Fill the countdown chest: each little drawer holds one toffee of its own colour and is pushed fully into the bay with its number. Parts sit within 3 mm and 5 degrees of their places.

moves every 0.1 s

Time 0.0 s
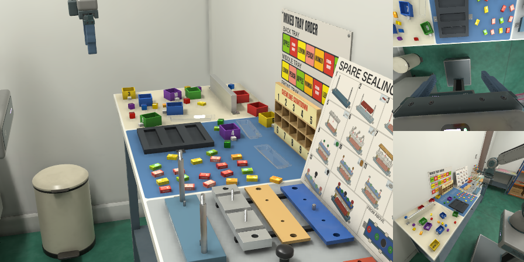C521 R431572582499600500526500403110e353475570

hold
B499500504
B496500515
B492500532
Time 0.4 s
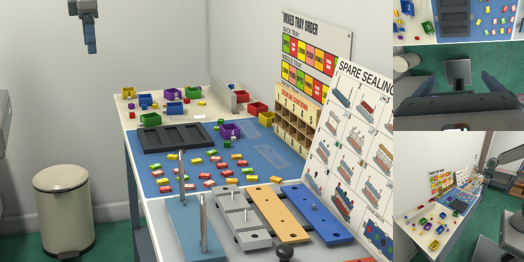C521 R429573584499600500528500404110e352475570

B488499548
R499500501 B484499561
B482499569
B481499574
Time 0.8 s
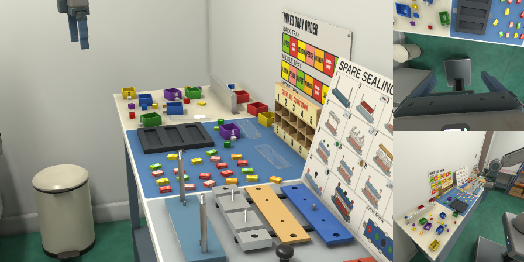C521 R420573597499600500542500409110e345475572

B480499576
B480499575
R499499500 B482499570
B484499561
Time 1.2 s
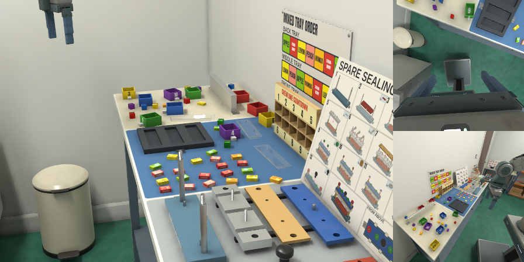C521 R401572614500600500562500422110e336475572

B487499549
B491499534
R501500499 B496500517
B503500504
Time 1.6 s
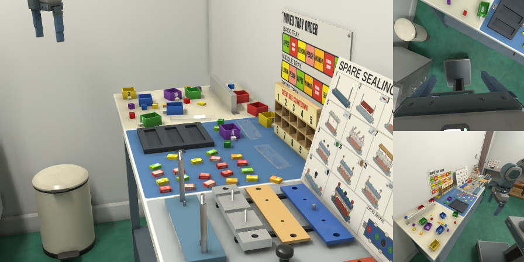C521 R394572619500600500569500427110e331475572

R502501499 B516500498
B532500499
B547500500
R502501502 B556500500
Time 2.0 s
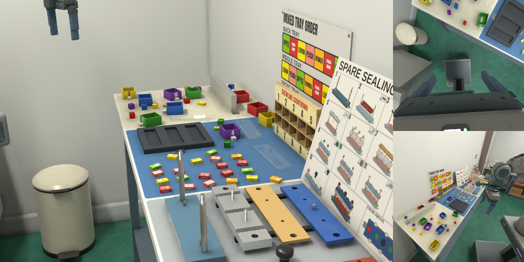C521 R405573629500600500568500427110e340475579

B560500500
B557500500
B550500501
B538500501
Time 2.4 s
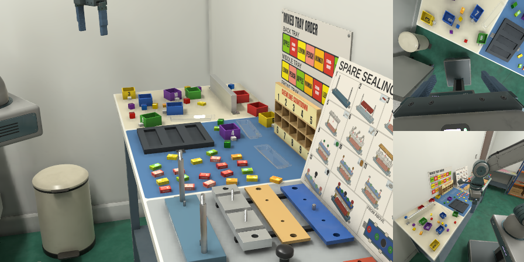C521 R422573644499600500568500427110e357475595

B523500501
B509500497
B503500487
B505500472
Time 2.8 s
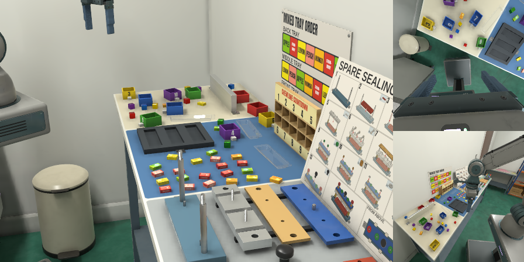C521 R425572646500600500568500427110e362475600

B511499456
R502501500 B515499443
B518499433
B519498428
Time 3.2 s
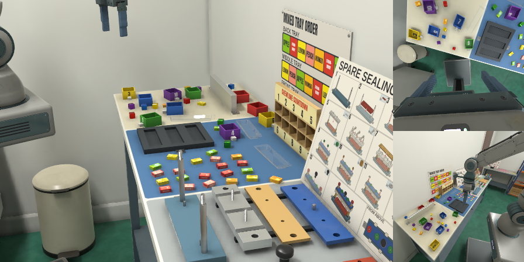C521 R440572635500600500554500416110e368475600

B520498424
R501500500 B520498424
B519498428
B518499434
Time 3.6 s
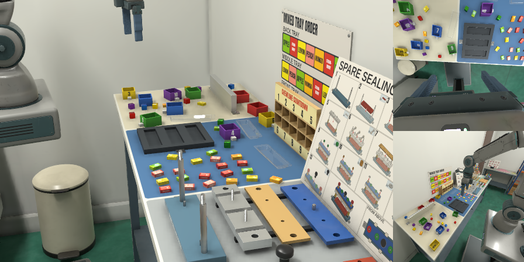C521 R455573618499600500534500406110e377475599

B515499445
B512499457
B508499470
B504499485
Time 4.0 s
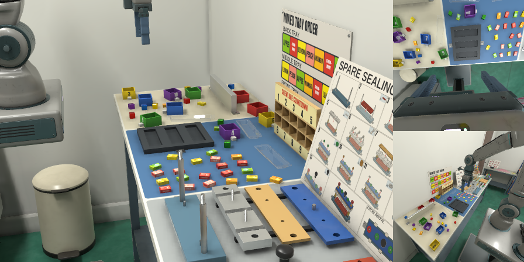C521 R462573607499600500524500403110e383475598

R499499501
hold
hold
hold
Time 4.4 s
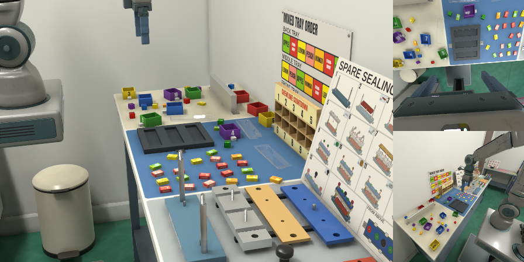C521 R462572608500600500524500403110e383475598

B500500500
B507500499
B518500499
B526500499
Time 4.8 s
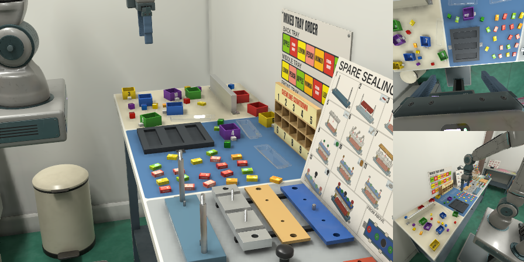C521 R466572608500600500523500403110e386475598

B523500502
hold
hold
hold
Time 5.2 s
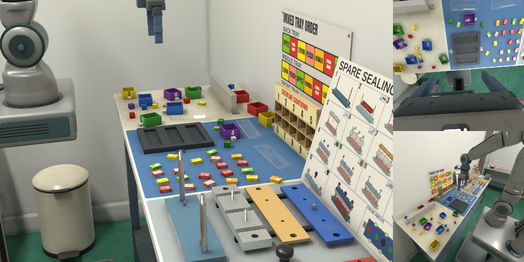C521 R470572610500600500524500403110e392475600

hold
hold
hold
hold
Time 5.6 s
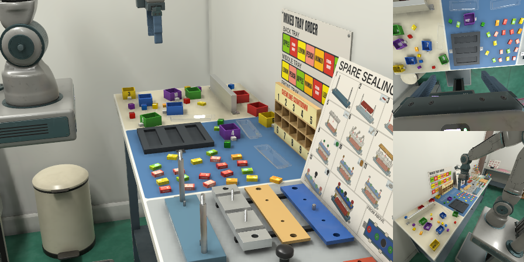C521 R470572609500600500523500403110e392475599

hold
hold
hold
R500501500
R500506500e500506500
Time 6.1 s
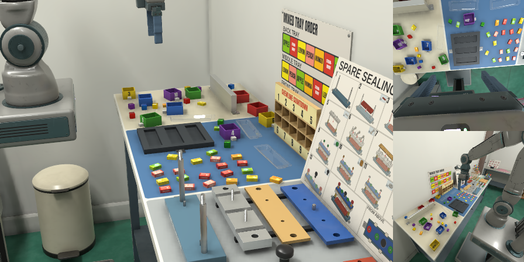C521 R470572609500600500523500403110e392475599

R500515500e500515500
R500522500e500522500
R500525500e501523500
R500525500e501522500
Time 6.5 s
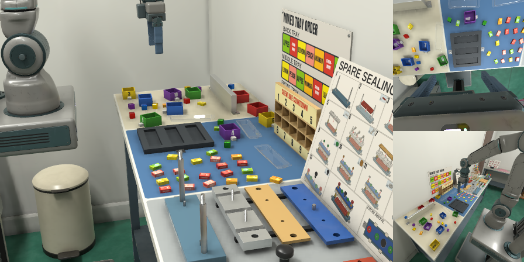C521 R470581609500600500523500403110e392483599

R500521500e500522500
R500513500e497518500
hold
hold
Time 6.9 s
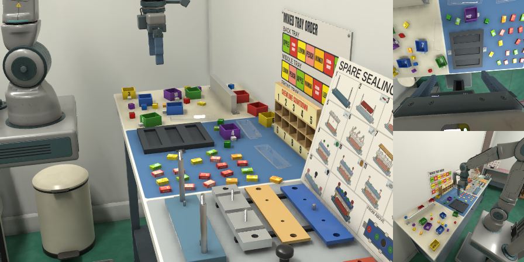C521 R470586609499600500523500403110e392490599

hold
hold
hold
R495510507499508500490
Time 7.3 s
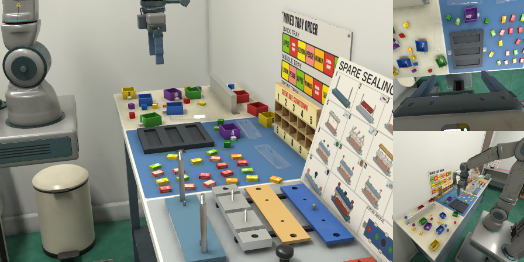C521 R470586609500600500523500403110e392490599

R490520515498517499472
R485531525498526499500
R481538531497532498481
R479543534497536498500
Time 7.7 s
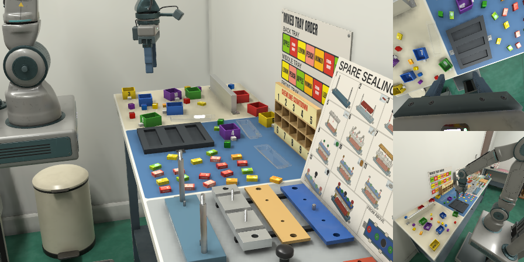C521 R464598618501600496490496401063e394490601

R478544535497538497482
R479543535498539496500
R478542536498538496488
R478539535498538495500
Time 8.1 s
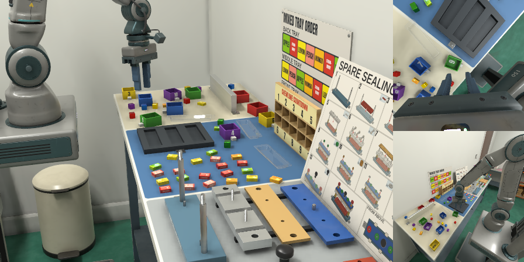C521 R455616632502600491440494420033e404492608

R479535535498538495496
R480527531498535495500
R483520527499530495500
R488513520499522496500
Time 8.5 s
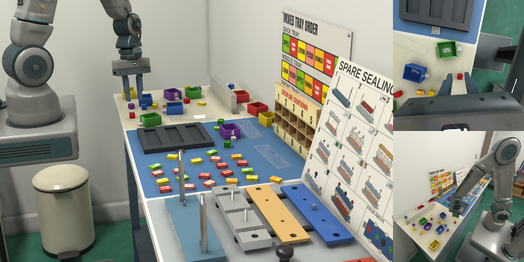C521 R447628645504599486409498458029e410496620

R492508514500515497500
R496503507500508499500
hold
hold
